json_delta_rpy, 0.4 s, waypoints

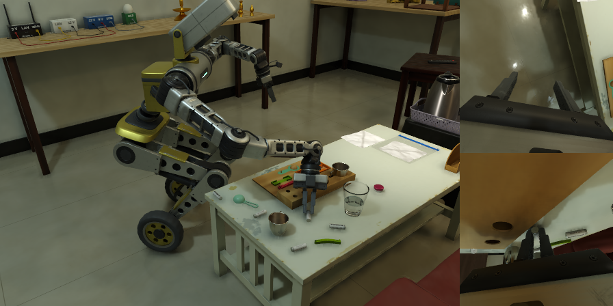R 540 -350 18, 0 -61 -79, 100 1 0, 13. L 356 330 173, 34 0 -94, 23 -97 8, 74. Base. Camera 491 -1382 780, -18 86 -47, 98 19 -3

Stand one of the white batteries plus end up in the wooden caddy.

{"right": {"position": {"x": -0.1, "y": 1.8, "z": 21.2}, "rotation": {"roll": 1.5, "pitch": -1.0, "yaw": -0.5}, "grip": 0.07}}
